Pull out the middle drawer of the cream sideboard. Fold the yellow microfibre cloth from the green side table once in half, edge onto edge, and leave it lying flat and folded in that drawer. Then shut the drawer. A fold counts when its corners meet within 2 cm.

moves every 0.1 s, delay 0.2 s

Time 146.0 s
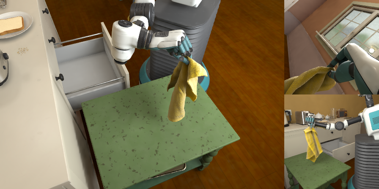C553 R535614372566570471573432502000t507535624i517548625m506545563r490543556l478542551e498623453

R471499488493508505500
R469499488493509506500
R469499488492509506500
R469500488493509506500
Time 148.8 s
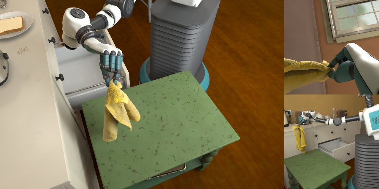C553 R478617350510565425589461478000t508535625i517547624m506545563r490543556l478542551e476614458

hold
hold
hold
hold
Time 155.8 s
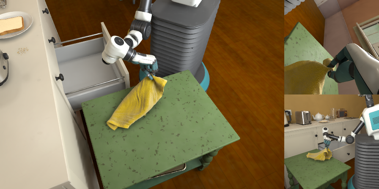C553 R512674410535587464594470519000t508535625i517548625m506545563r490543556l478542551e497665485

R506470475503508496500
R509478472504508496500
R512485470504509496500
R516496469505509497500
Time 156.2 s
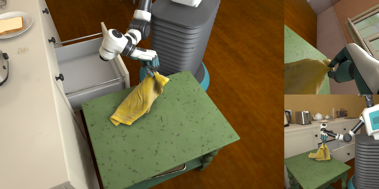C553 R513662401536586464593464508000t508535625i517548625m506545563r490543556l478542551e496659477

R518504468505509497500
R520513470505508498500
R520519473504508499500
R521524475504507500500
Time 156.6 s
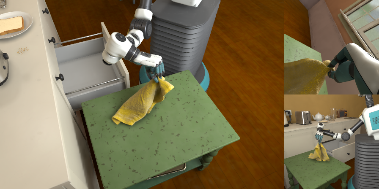C553 R519661389536587466591460495000t508535624i517548625m506545563r490543556l478542551e500654471

R521527478503507501500
R520529480503506502500
R520530483502506503500
R518529485502505503500
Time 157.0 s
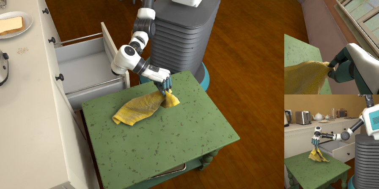C553 R527671379533589467591461484000t507535624i517548625m506545563r490543556l478542551e504653469

R517528487501504504500
R514523489501504504500
R512518492500503503500
R508511495500502502500
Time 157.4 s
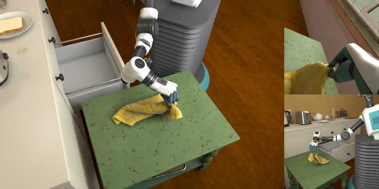C553 R533683373527591468591465478000t507535624i517548624m506545563r490543556l478542551e507651467

R505507498
R502502499500501501500
hold
R501499501
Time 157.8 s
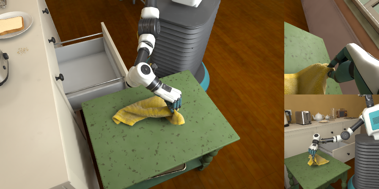C553 R536688371524592468591467475000t507535624i517548624m506545563r490543556l478542551e508650466

hold
hold
hold
R502505501501500501500
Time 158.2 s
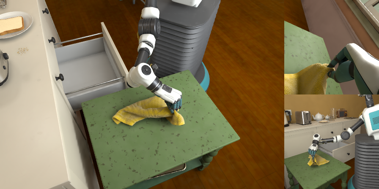C553 R536688371524592468591468475000t507535624i517548624m506545563r490543556l478542551e509650466

R502512501501500502500
R503518502502500503500
R502519502502501504500
R502520503502501504500
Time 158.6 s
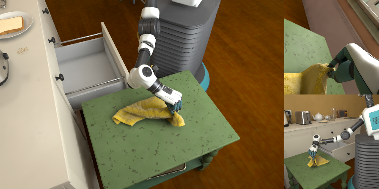C553 R536693371522593469592470475000t507535624i517548624m506545563r490543556l478542551e509650466

R501519504502500504500
R499518506502499503500
R496516507502499504500
R495516508503499504500
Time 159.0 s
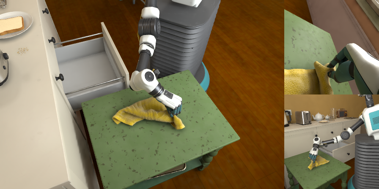C553 R536701372517594472593475474000t507535624i517548624m506545563r490543556l478542551e508650466

R495515508503499504500
R496514508503498504500
R496512508502498503500
R498507506502499502500
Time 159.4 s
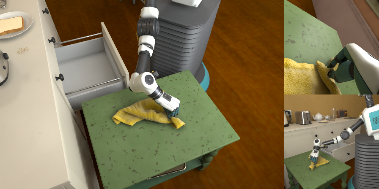C553 R534707375513596476595481474000t507535624i517548624m506545563r490543556l478542551e507649466

hold
hold
hold
Rt509512497i502491496m500500501r499500501l500500501
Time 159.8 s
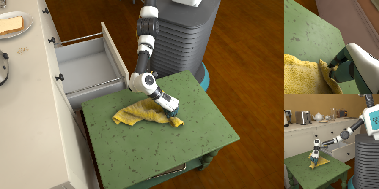C553 R533708376512597477595483475000t507535624i517548625m506545563r490543556l478542551e507649466

Rt508501499i499505500m500499505r500499504
Rt508488500i498521501m500498508r500498508l501498504
Rt508483501i497525501m500500506r500498505l501498507
Rt509480501i498525500m500500503l501498506
Rt509479502i499515499m500500502r500500502
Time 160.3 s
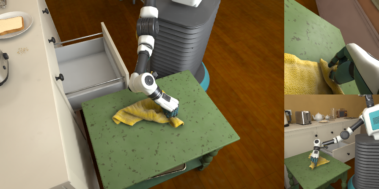C553 R533708376511597477595483475005t509534622i516564625m506543570r490541562l479540555e507649466

Rt509480502i500504500m500500502r500500502l500500502
Rt509481502i500498501m500500503r500500502
Rt508482502r500500502
Rt508482502m500500502
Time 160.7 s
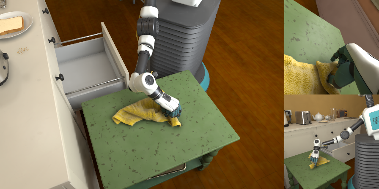C553 R534708376511597477595483475021t513524623i515577625m506544573r490541564l478539559e507649466

Rt508483502
Rt508483502
R499507504t507483501
Rt507484501
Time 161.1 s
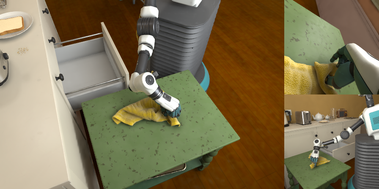C553 R534707376511597477595483475024t515520623i515575626m506544574r490541566l478539559e507649465

hold
hold
R499499505501501498500t506484501
R498488506500502497500
R494475508500503496500t505487501
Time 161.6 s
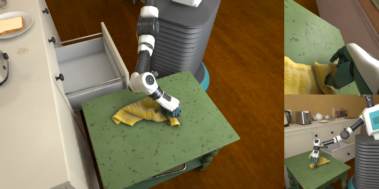C553 R533707376511597477595483475028t517517624i515575626m506544574r490541566l478539559e507649466

R488464511501505495500t502495501
R479458516502507494500t498505501
R471460521504509494500t495512500
R465464525504510495500t495513499
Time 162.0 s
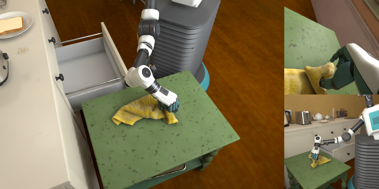C553 R529695380515596477592478469038t521506626i515575626m506544574r490541566l478539559e508656472

R463466527504511496500t496509499
R462469529503510498500
R463470529503510499500
R466472529503509501500
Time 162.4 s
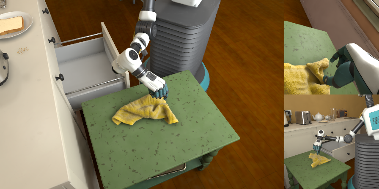C553 R515682390517596479586475455026t515519625i515575626m506544574r490541566l478539559e503662479

R471476527503509502500
R478481520502507502500
R484487514501505501500
R492493508
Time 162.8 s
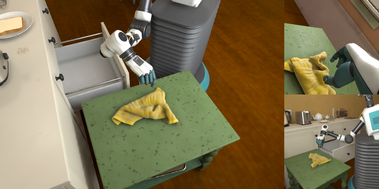C553 R502673400513597480580478445025t515519625i515575626m506544574r490541566l478539559e496665486

hold
hold
R501499500500500501500
hold
hold
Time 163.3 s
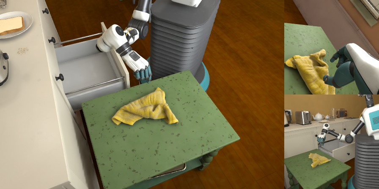C553 R500672402513597480579478443025t515519625i515575626m506544574r490541566l478539559e494666487

R495502493501499501500
R487506484503498501500
R476510473505497502500
R470513467506496503500
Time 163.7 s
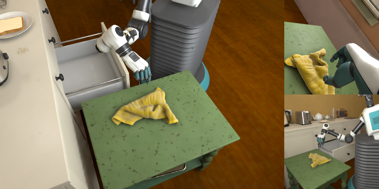C553 R498673399512598482580480444025t515519625i515575626m506544574r490541566l478539559e492664485

R467513466505497504500
R468512468504498504500
R468511472503499506500
R470509476502499507500
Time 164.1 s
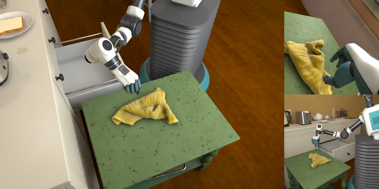C553 R485679386509599490583487446025t515519625i515575626m506544574r490541566l478539559e483650473

R472507479501499508500
R475505483500500508500
R479503488500500508500
R486502494499500506500e492472490
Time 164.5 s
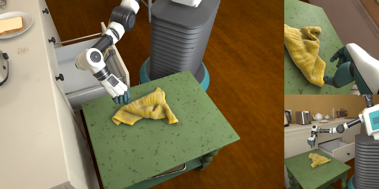C553 R473682378500600493585496447025t515519625i515575626m506544574r490541566l478539559e476632465

R494499498e496486495
Re499497498
hold
hold
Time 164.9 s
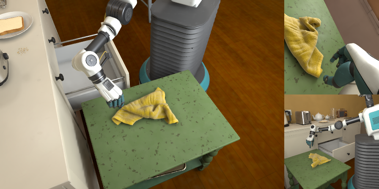C553 R469683375495600492585500447025t515519625i515575626m506544574r490541566l478539559e474626462

hold
hold
R503498503
hold
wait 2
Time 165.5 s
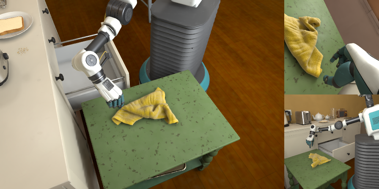C553 R469683376495600492585500447025t515519625i515575626m506544574r490541566l478539559e475627463

R502499502e499499499
R502507502501500500500e499510499
R502518502e499530499
R502528502e499546499
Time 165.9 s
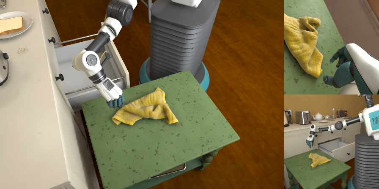C553 R470684376495600492585500447025t515519625i515575626m506544574r490541566l478539559e475628463

R501529501501500500500e499551499
R501523501500500500500e499549499
R501515501e498546499
R501503501e498535498
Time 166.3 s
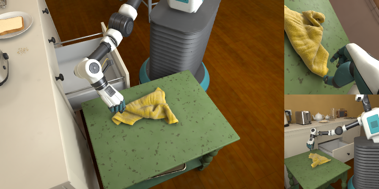C553 R470696376495600494585501447025t515519625i515575626m506544574r490541566l478539559e475648463

R501496501499500501500e498516498
R501493500
hold
hold
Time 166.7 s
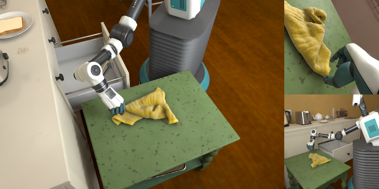C553 R470696376494600492585501447025t515519625i515575626m506544574r490541566l478539559e475658463

R501501501
R501500501t500501500i500498500
R501504501500498499500t500505499i500493499m500500499r500500499l501500499
R501511502500495499500t500501500i500498500m499500500r500500501l501500500
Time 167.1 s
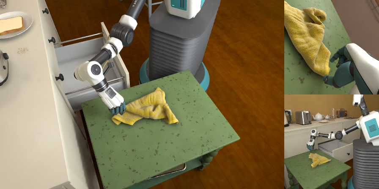C553 R470697376494600492585501447025t515519625i515574626m506544574r490541566l478539559e475657463

R500515501500494499500m499500500
R501516501500494499500t500499500m500500501r500500501
R501515501499496499500
R501515501499497499500
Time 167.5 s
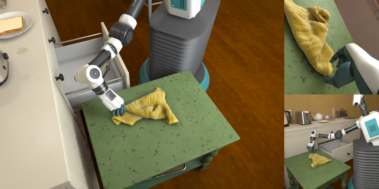C553 R470702376497600492588499453022t515521625i515572626m506544574r490541566l479539559e474654461

R500514500
R500511499500499500500
R501507501
hold
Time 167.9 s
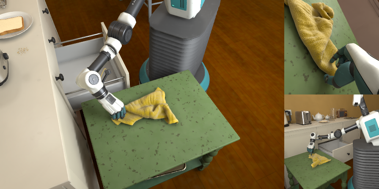C553 R469708375498600491589498455022t515521624i515572626m506543575r490541566l479539559e473651460

Ri499501500
hold
R502501502
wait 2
Rt500505500i500495500
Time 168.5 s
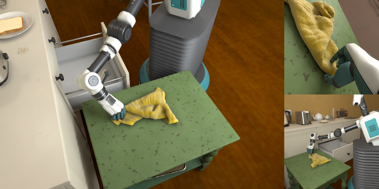C553 R469709375498600491590498455022t515521624i515572625m506543575r490541566l479539559e473650460

hold
Ri500495500
Rt500504500i500494500
Rt500504500i500494500
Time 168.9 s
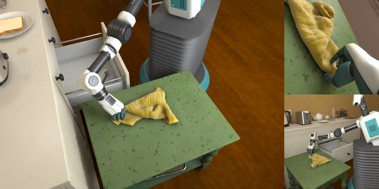C553 R470709375498600491590497456017t515525624i515570626m506543575r490541566l479539559e473650459

Ri501493499
Rt500504500i501492499
Rt500504500
hold
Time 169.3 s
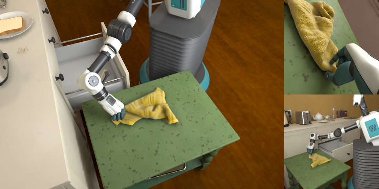C553 R470709375498600491590497455011t515529624i515566626m506543575r490541566l479539559e473650459

Rt500504500i501495500
Rt500504500i501495500
Rt500504500i501494500
Rt500504500i501493500
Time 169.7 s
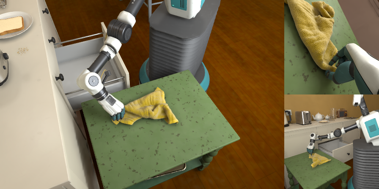C553 R470708375498600491589497455004t515534624i516561626m506544575r490541566l479539559e473650459

Rt499504500i500497499
Rt499505500i500498499
Rt499505500
Rt500506499
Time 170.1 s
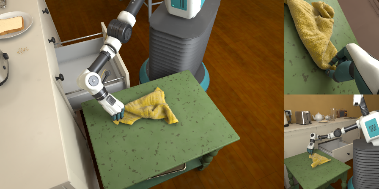C553 R470708375498600491589497455000t515537625i515560626m506544575r490541566l479539559e473650459

Rt500507499
Rt500507499
hold
Rt500505498i501492498m500500499r500500499
Rt501507497i502490497m500500497r500500497l500500497
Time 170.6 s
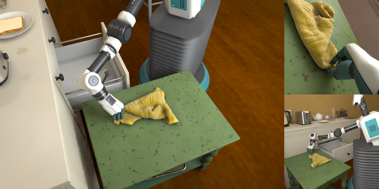C553 R469708375498600491589498455000t515541625i515561626m506544575r490541566l479539559e473650459

hold
R501502503m500500497r500500497
Rm500500497r500500497l500500498
Rm500500497r500500497l500500498
Rm500500497l500501498
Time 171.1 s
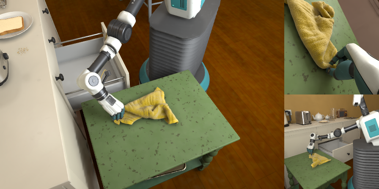C553 R470708375498600491589497455000t516541625i516560626m506544571r490540562l479540556e473649459

R501500504m500500497r500501498l500501498
R500494505m500500497
R499485506500501499500
R498477506499501498500
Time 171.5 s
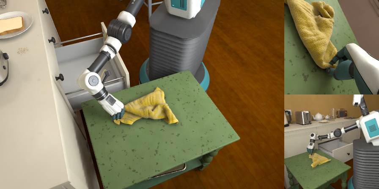C553 R469708375498600491589498455000t516541625i516559626m506544567r490541560l479541554e473651460

R498472507499501498500
R497472510499501499500
R495472512499501499500
R492473516500502499500
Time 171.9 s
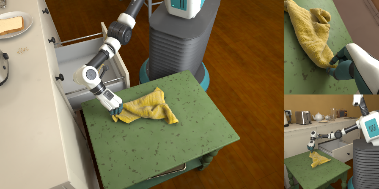C553 R468699378500599490589495454000t516541625i516559626m506544566r490541559l479541554e472655463

R489472519500502499500
R488476524501503499500
R486480526502503500500
R486489528503504500500
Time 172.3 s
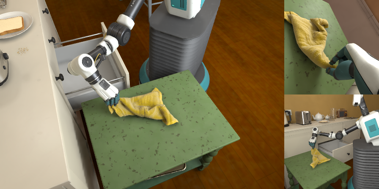C553 R464689384501599489587494452000t516541625i516559626m506544566r490541559l479541554e469659468

R487497527503505501500
R488506527503505501500
R489509526503505501500
R491510522503504501500
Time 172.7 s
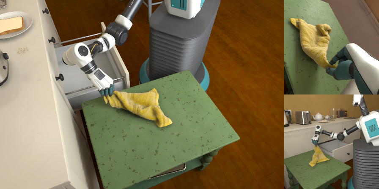C553 R458688395500600493584496446000t515541625i516559626m506544566r490541559l479541554e466665475

R494509517503504501500
R497505510
hold
hold
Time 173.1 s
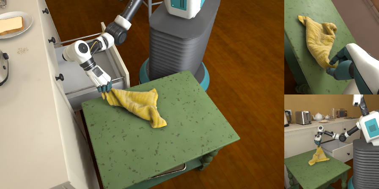C553 R455692402498600496581499442000t515541625i516559626m506544566r490541559l479541554e464669481

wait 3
R500499499
R500499498
hold
hold
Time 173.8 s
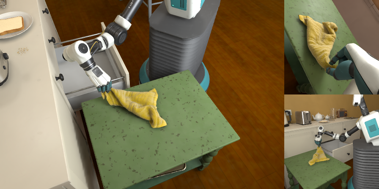C553 R455692402498600496581499442000t515541625i516559626m506544566r490541559l479541554e464669481

hold
R501501501500500501500
R501504501
R502509501
R504512500
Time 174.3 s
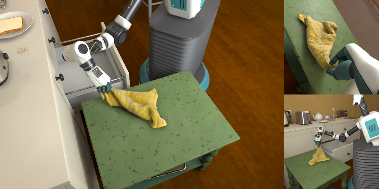C553 R455693402498600496581500442000t515541625i516559626m506544566r490541559l479541554e465669481

R506517500
R508519501
R510520501
R511518500
